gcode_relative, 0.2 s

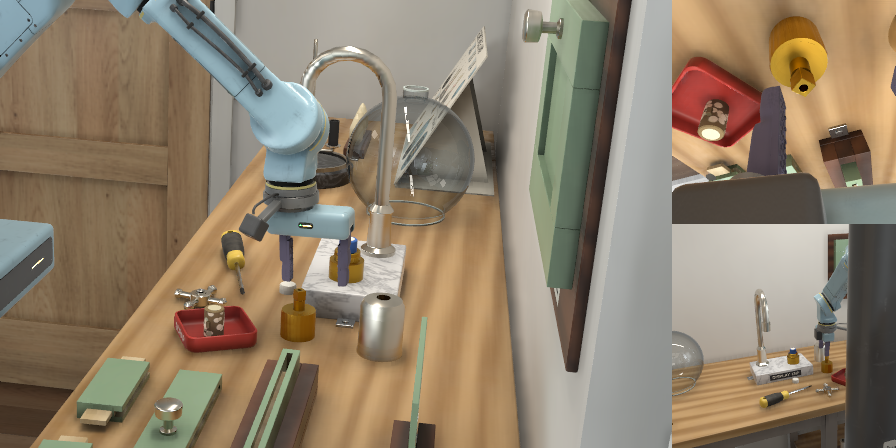R 614 -93 924, 6 -1 -100, 99 -13 6, 61. Base. Camera 791 -1356 1415, -9 94 -32, 99 12 6

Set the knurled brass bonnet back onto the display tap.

G91 G1 X-9.4 Y-19.9 Z-8.2 A0.1 B2.7 C13.9 S61.3
